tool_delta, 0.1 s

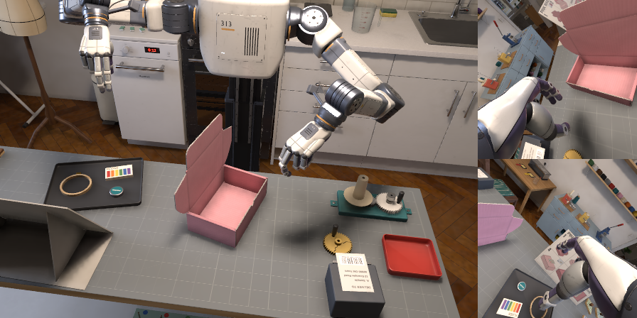R -345 546 1002, 1 100 -8, 14 -9 -99, 96, tips 15 -12 123, 24 105 124, 6 106 125, -10 40 66, -21 39 59. L 171 702 827, 0 100 1, 88 -1 47, 46, tips 15 -16 124, 24 -76 125, 6 -77 125, -10 -40 67, -22 -39 60. Base. Camera 1802, 2 63 77, 100 -2 0

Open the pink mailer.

R500500500500500500500t500500500i499500500m500500500r500500499l500500500 L515465533501500530494t500493499i499504499m500504499r500499499l501500499 B500500500
